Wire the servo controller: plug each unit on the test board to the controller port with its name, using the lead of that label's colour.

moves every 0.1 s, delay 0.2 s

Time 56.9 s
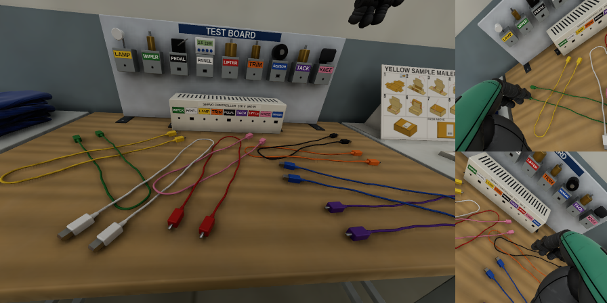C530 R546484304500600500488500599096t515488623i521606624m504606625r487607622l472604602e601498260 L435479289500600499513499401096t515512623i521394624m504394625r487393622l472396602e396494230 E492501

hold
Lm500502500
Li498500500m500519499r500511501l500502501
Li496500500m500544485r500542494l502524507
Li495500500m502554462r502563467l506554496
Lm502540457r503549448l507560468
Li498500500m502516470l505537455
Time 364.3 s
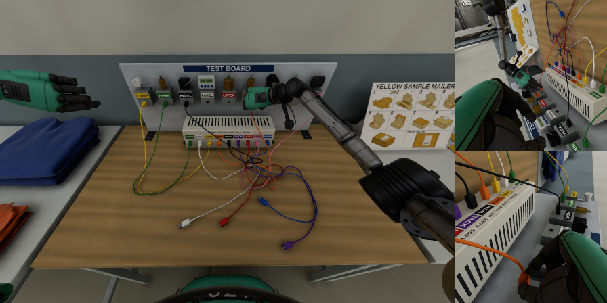C547 R523590399495561579401505489003t516534624i516558625m506545563r490543556l478542551e581569290 L411555345526550583406493534012t516472624i515435626m506457574r490460566l479461559e372530233 E500543

R500499507
R500499506500500499500
R501500505500499498500
R501498504
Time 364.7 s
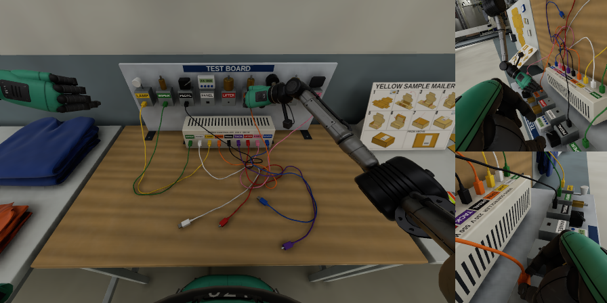C547 R524590402494561579400501492003t516534624i516558625m506545563r490543556l478542551e579568291 L411555345526550583406493534012t516472624i515435626m506457574r490460566l479461559e372530233 E500543

R501497504500500499500
R501500505500500499500
R501504504
R501502504500500499500
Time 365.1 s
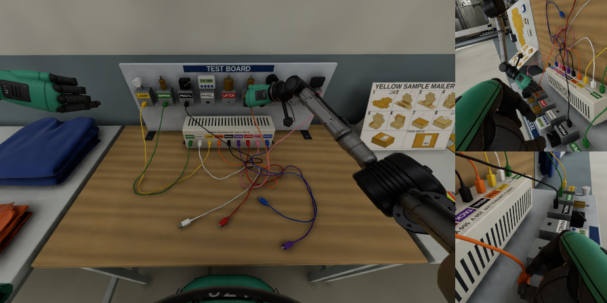C547 R524589403495561579400503491003t517534623i516558625m506545563r490543556l478542551e578567292 L411555345526550583406493534012t516472624i515435626m506457574r490460566l479461559e372530233 E500543

R502498505
hold
R502501504
R501502504
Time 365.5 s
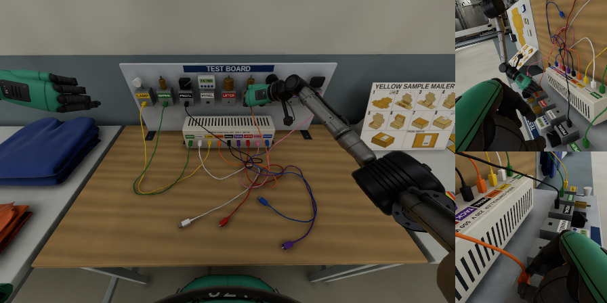C547 R524589404495561579401504490002t517534623i516558625m506545563r490543556l478542551e578566293 L411555345526550583406493534012t516472624i515435626m506457574r490460566l479461559e372530233 E500543

hold
hold
hold
R502503506501500499500
R503504508501499498500
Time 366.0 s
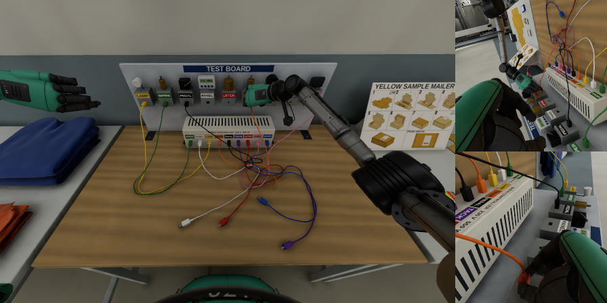C547 R524589404495561579401504490002t517534623i516558625m506545563r490543556l478542551e577566293 L411555345526550583406493534012t516472624i515435626m506457574r490460566l479461559e372530233 E500543

R503501510500499498500t502532485
R503497511500500498500
R503500510501500498500
R503506509
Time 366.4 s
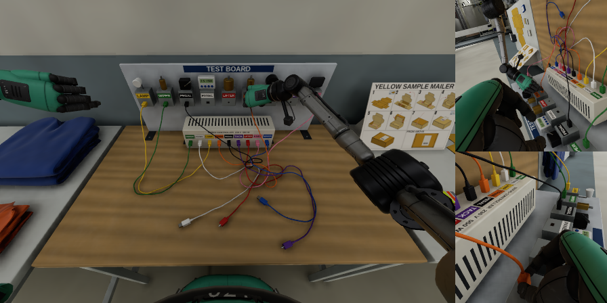C547 R524590405495561579401506489002t517534623i516558625m506545563r490543556l478542551e576566294 L411555345526549583406493534012t516472624i515435626m506457574r490460566l479461559e372530234 E500543

R503502508
R504498507
R503500507
R503501507
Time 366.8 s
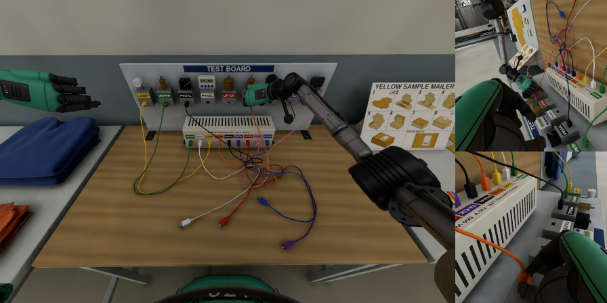C547 R524590405495561579401507488002t517535623i516559625m506545563r490543556l478542551e576565295 L411555345526549583406493534012t516472624i515435626m506457574r490460566l479461559e373530233 E500543

hold
hold
hold
R502501504500500500500t501520492i504478491
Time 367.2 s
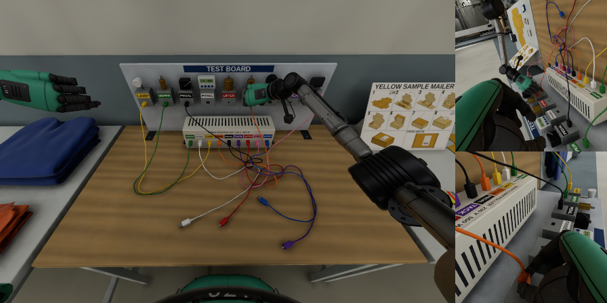C547 R524589405495561579401508488002t518535623i516559625m506545563r490543556l478542551e576565295 L411555345526549583406493534012t516472624i515435626m506457574r490460566l479461559e372530233 E500543

R501500501t500504499i501496499
Rt500499500i500501500
R501500502500500501500t500499500i500501500
Rt500498500i500501500
R500499499t500497500i500501500
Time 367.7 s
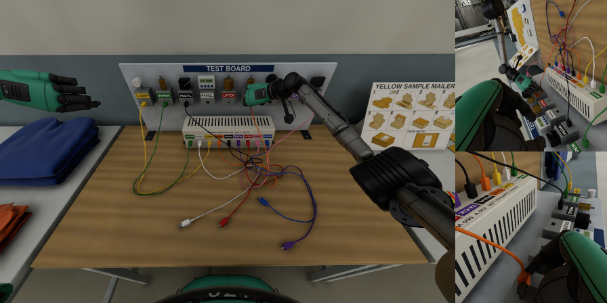C547 R524589405495561579401508488005t518533624i516561626m506545563r490543556l478542551e576565294 L411555345526550583406493534012t516472624i515435626m506457574r490460566l479461559e372530233 E500543

R500493493t500496500i500503499
R500487487
R501484481t499498500m500500502r500498502l500499501
R500484476500501500500m500499506r500499504l501498505e523502489
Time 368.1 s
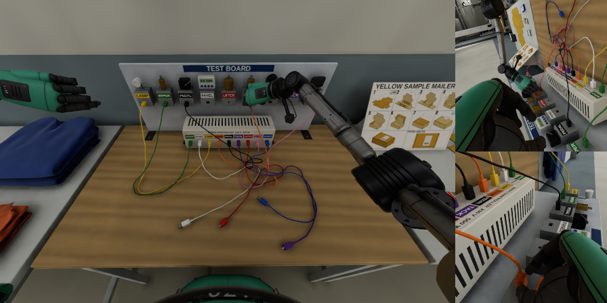C547 R524587403495561579401507488010t517530624i516563625m506545563r490543556l478542551e577565293 L411555345526550583406493534012t516472624i515435626m506457574r490460566l479461559e372530232 E500543

R499487467500503500500t498499501i499501501m500499504l500499503
R499490459501504500500m500499507r500499506l501499505
R499491453501505500500l501499504
R499491451500505500500m500500505r500499505
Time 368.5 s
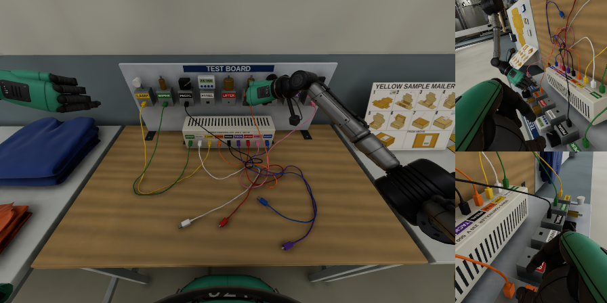C547 R524581391497561579401507491012t516528624i515566626m507544568r490541560l478540555e587567288 L411555345526550583406493534012t516472624i515435626m506457574r490460566l479461559e372530233 E500543

R499492455500504500500r500500502
R499494465500504500500r500500501l500500501
R499496480m500500501
hold
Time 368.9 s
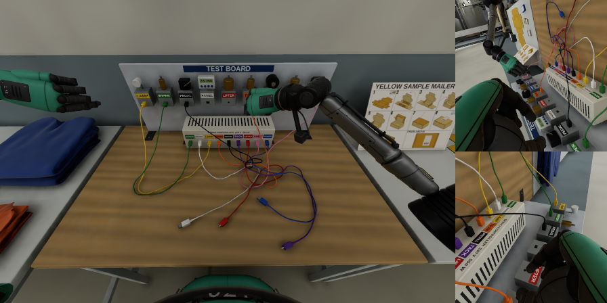C547 R524578371502560580400507497012t515528625i515566626m507544573r490540565l479539559e599570278 L411555345526550583406493534012t516472624i515435626m506457574r490460566l479461559e372530233 E500543

hold
hold
hold
hold
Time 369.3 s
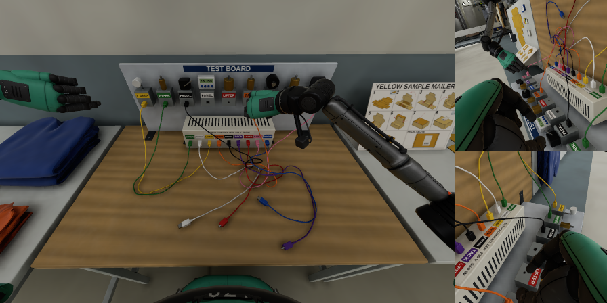C547 R524577368503560580400507499012t515528625i515566626m507543574r490540566l478539559e601570275 L411555345526550583406493534012t516472624i515435626m506457574r490460566l479461559e372530233 E500543

R499503495501495500500t499498500i500502500
R497506489501490499500
R496509485502486498500
R496510483502483497500
R495510482502481497500
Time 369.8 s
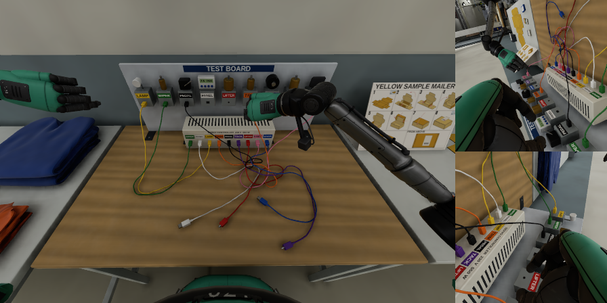C547 R523578366498559581401508492014t515526625i515567626m507544574r490540566l478539559e603570274 L411555345526550583406493534012t516472624i515435626m506457574r490460566l479461559e372530233 E500543

R495510482502481497500
R495511482501482497500
R495511482501482496500
R495511482501482496500
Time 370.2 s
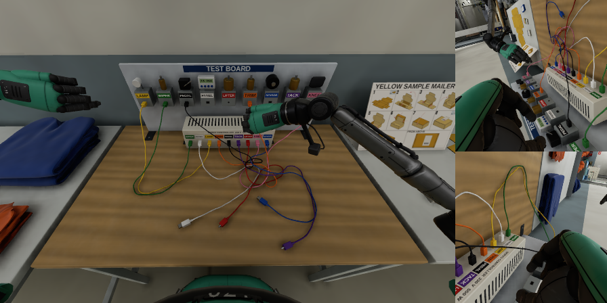C547 R520583358479557580407513466015t515526625i515568626m507544574r490540566l478539559e606569271 L410555345526550583406493534012t516472624i515435626m506457574r490460566l479461559e372530233 E500543

R495510483500482496500
R495510483500482495500
R495510483501481495500
R495510483501481496500
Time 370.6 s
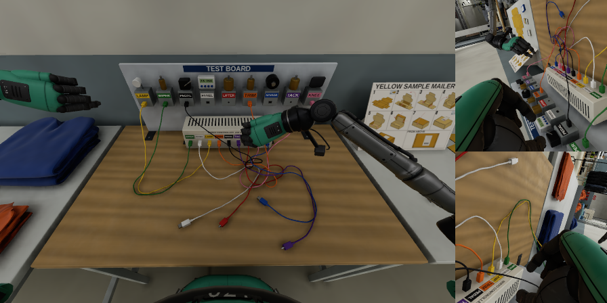C547 R517588350462558573420519443015t515526625i515568626m507544574r490540566l478539559e606570270 L411555345526550583406493534012t516472624i515435626m506457574r490460566l479461559e372530233 E500543

R494510483500482496500
R494510483500483495500
R494510484500483494500
R494510484499482494500
